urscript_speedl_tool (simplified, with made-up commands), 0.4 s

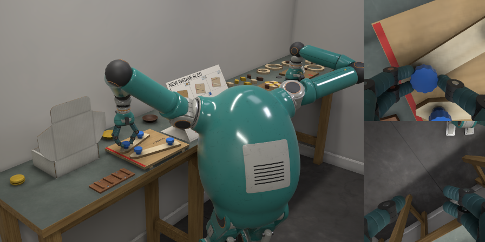R 544 696 1912, 0 100 0, -96 0 -28, 49, tips 0 -34 146, 12 32 147, -12 32 147. L -249 803 1617, 0 100 0, 89 0 46, 28, tips 0 24 145, 12 -21 146, -12 -20 145. Base. Camera 865, 0 40 92, 100 0 0

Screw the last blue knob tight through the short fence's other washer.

right: speedl(in_tool([0.000, 0.000, 0.000, 0.00, 0.00, 0.00]), a=5)
right: rq_move(156)
right: set_thumb([0.000, 0.000, 0.000])
right: set_index([0.000, 0.000, 0.000])
right: set_middle([0.000, 0.000, 0.000])
left: speedl(in_tool([0.000, 0.000, 0.000, 0.00, -0.01, 0.01]), a=5)
left: rq_move(182)
left: set_thumb([0.000, 0.029, 0.007])
left: set_index([0.000, -0.028, 0.005])
left: set_middle([0.000, -0.025, 0.004])
set_base([0.000, 0.000, 0.000])
